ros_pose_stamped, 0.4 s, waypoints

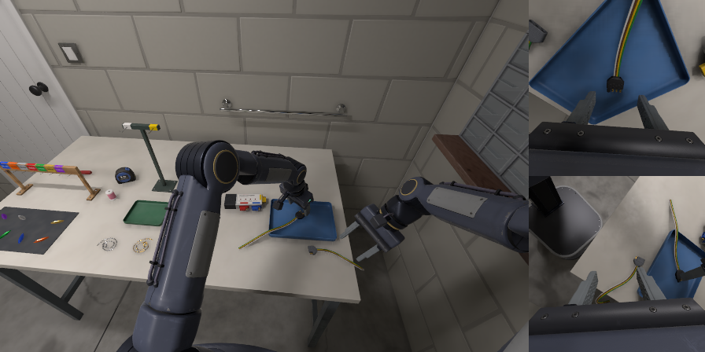R 461 -109 926, -18 45 -87, 64 73 25, 60. L 630 65 844, 25 -15 -96, 50 86 0, 65. Camera 54 24 1511, 71 21 -67, 29 -96 0
right_pose: {position: {x: 0.4612, y: -0.1091, z: 0.9264}, orientation: {x: -0.313, y: -0.916, z: -0.192, w: 0.161}}
right_gripper: {position: 0.0603}
left_pose: {position: {x: 0.6296, y: 0.0651, z: 0.8439}, orientation: {x: 0.258, y: 0.955, z: -0.039, w: 0.144}}
left_gripper: {position: 0.0648}

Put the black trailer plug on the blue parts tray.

right_pose: {position: {x: 0.4612, y: -0.1091, z: 0.9262}, orientation: {x: -0.313, y: -0.916, z: -0.192, w: 0.161}}
left_pose: {position: {x: 0.6194, y: 0.0943, z: 0.9149}, orientation: {x: 0.259, y: 0.955, z: -0.040, w: 0.142}}
